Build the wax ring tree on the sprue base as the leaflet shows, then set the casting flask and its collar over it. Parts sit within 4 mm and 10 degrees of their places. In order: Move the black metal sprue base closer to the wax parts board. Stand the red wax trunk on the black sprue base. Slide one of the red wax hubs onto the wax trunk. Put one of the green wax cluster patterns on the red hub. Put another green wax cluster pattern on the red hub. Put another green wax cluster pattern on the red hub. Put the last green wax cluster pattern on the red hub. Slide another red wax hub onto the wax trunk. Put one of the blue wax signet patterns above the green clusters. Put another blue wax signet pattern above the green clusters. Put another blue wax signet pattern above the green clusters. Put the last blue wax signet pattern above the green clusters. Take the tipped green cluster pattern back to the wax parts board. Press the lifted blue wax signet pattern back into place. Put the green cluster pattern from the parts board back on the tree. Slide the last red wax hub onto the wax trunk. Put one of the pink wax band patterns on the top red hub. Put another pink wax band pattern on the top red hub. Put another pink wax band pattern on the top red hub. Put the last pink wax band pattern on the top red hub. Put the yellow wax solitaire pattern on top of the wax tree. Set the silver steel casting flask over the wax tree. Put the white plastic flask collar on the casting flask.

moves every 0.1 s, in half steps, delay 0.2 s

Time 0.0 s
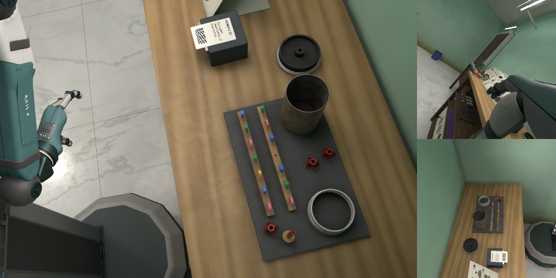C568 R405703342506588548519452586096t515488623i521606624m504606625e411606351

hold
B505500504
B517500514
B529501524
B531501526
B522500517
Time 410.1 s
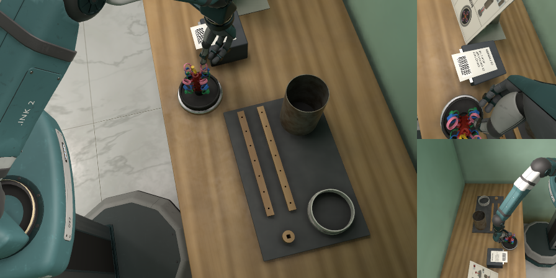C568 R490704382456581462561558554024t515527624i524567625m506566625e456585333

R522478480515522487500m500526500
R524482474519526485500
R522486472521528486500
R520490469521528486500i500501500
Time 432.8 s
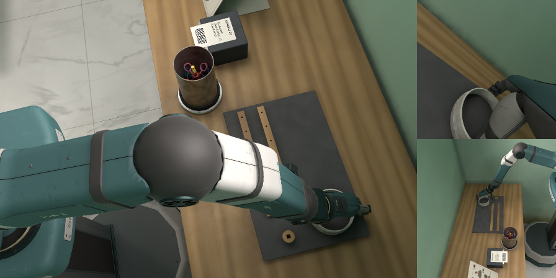C568 R561728290500600500600500507096t515483621i521608623m504610623e490599281

Rm500495501
Rt500506502i500502499m500495500
Rt500501500m500494500
Rm500494500
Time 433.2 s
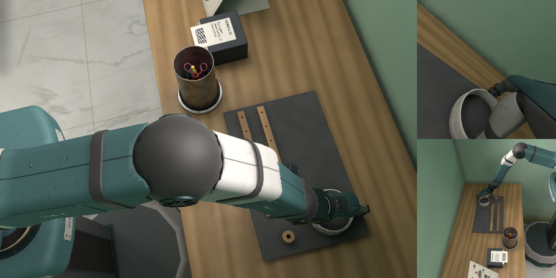C568 R561728290500600500600500507096t515487623i521605624m504604625e490599281

Rm500494500
Rm500494500
Rt500511503i500496501m500498500
Rt500515504i500495502m500499501
Rt500516504m500499501
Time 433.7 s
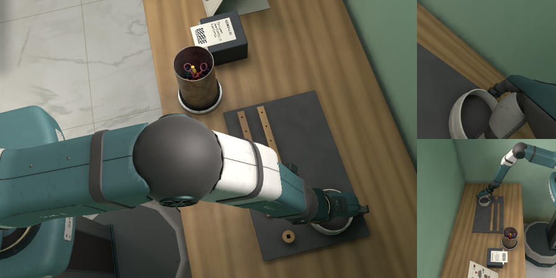C568 R561728290500600500600500507096t515486622i521604625m504599625e490599281

R500500500t500513503
R502496500m500496500
R502492500t500512503i500493502m500494500
R500482500
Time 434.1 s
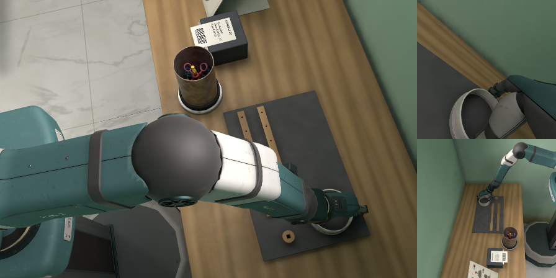C568 R561728290500600500600500507096t515490624i521605625m504601625e489599281

R500476500t500514503i500491503
R500474498
R500478498t500517503m500493501
R500488500t500518503i499490502
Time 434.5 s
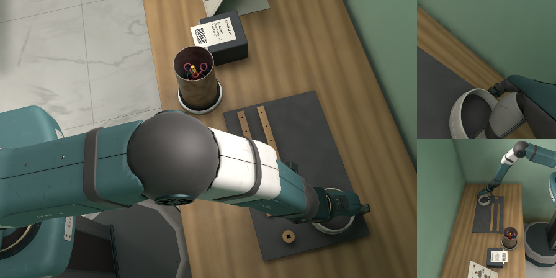C568 R561724290500600500600500507096t515489624i521604625m504600625e488595280

Rt500520503
Rt500521504i499489503m501493500
Rt500523504
R500496500t500524504i500489503m501493500
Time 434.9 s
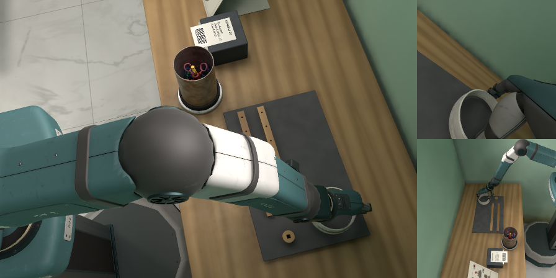C568 R561722290500600500600500507096t515489623i521603625m504599626e488594280

R494486506500498500500t501526504
R485474515500496500500i499487503m500492500
R468464532500494500500t501527504m500491500
R454458547500492500500
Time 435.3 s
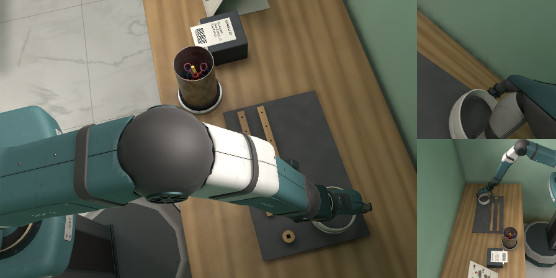C568 R559719291500600500600500508096t515489623i521603625m504599626e486591281

R444458556500490500500
R441462560500488500500
R439464564500486502500
R439466566502486502500
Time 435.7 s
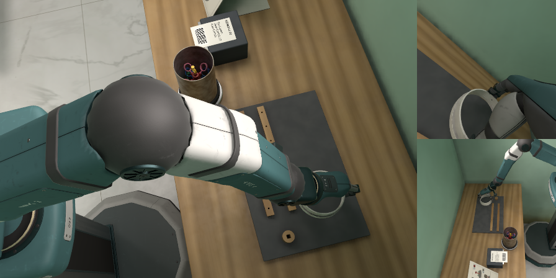C568 R550711300501600500599499515096t515490624i521603625m504600625e480580287

R439466566502486502500
R439466568502486500500
R441466568502484500500
R441468568500484502500
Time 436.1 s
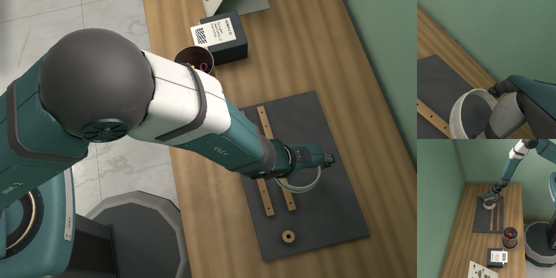C568 R537704314500600501597500525096t515490624i521603625m504600625e472571293

R441468568502484502500
R441468570502484500500
R441468570502482500500
R441468570502482502500
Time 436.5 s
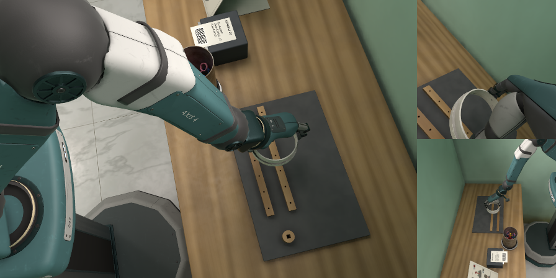C568 R524697327500600502593499537096t515490624i521603625m504600625e463564299

R441470572502482502500
R441472572502480502500
R439472572502480500500
R439476572502480500500
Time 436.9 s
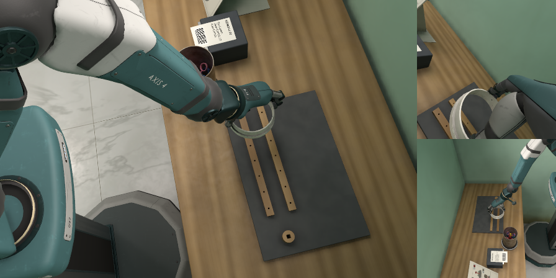C568 R511690342500600503587499549096t515490624i521603625m504600625e454558303

R437480572502480502500
R434484573502480502500t500525503i499485503m501490500
R434488573502480502500
R435492571502480502500
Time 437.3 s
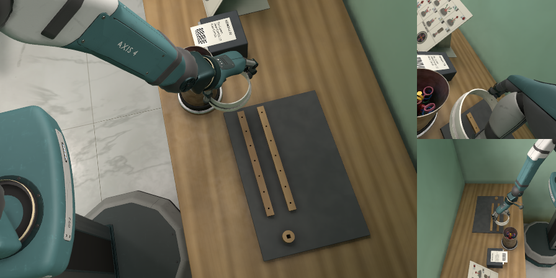C568 R498685356499600503579499562096t515490624i521603625m504600625e446555308

R441498564502482502500
R448506554502486502500
R463512537502490502500
R478514522502494500500
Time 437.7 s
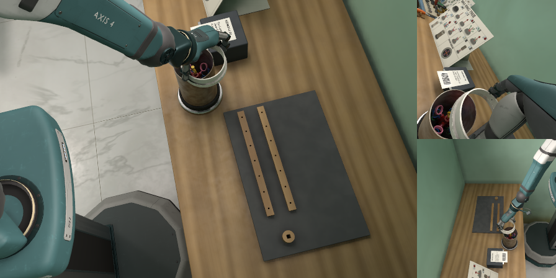C568 R485684370498600503570499572095t515491624i521602625m504600625e441556313

R489508511
R496502504
hold
hold
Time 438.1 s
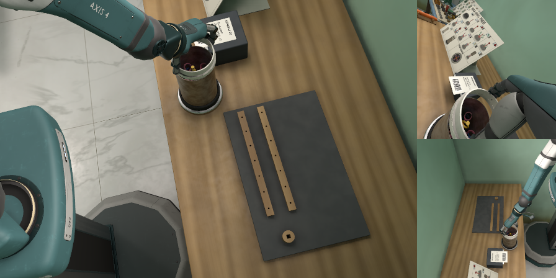C568 R481686374497600504567499574095t515491624i521602625m504600625e440557315

R496504498500494496500
R492508495499488490500
R492508495499486490500
R494508496499488492500
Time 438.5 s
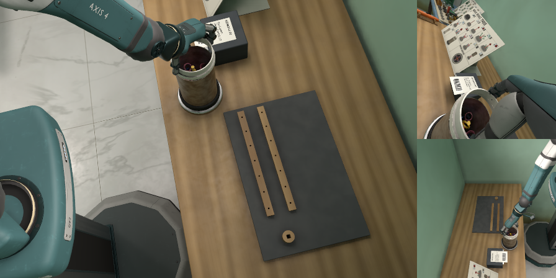C568 R480687374502600504562496578095t515491624i521602625m504600625e440557316

R496508498498492494500
R498506500
R500502500500500500500
R502502500
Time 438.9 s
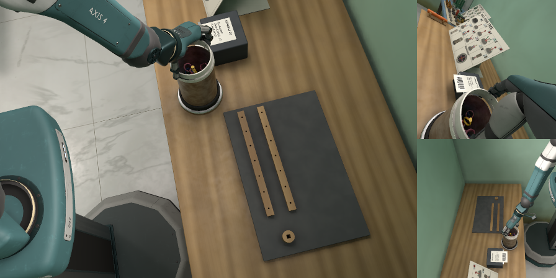C568 R480689373505600503559495581095t515491624i521602625m504600625e441558317

R502502502
hold
R502500502
hold
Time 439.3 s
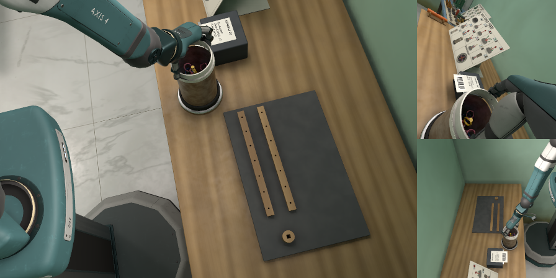C568 R480689374505600503559495581095t515491624i521602625m504600625e441558317

R502500502
R502502502498500502500
R502502502496500504500
R502502502496500504500
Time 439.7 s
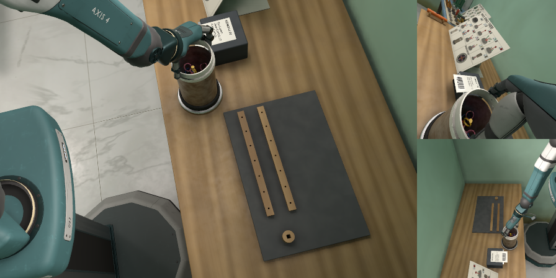C568 R480689374504600502559496581095t515490624i521602625m504600625e441559317

R502502502496500502500
R500502500496500502500
R500502500498500502500
R500504500498500502500
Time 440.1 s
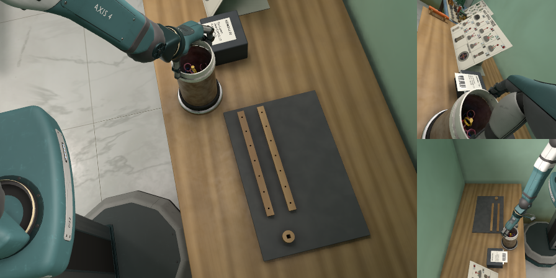C568 R481690374502600499559500581095t515490624i521602625m504600625e442559318

hold
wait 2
R500502500
R500506500
R500508500
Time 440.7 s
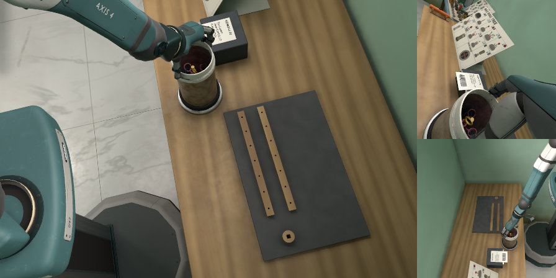C568 R481691374501600498559501581095t515490624i521602625m504600625e442559318

R500506500
hold
hold
Rt500512503i500493502m500495501
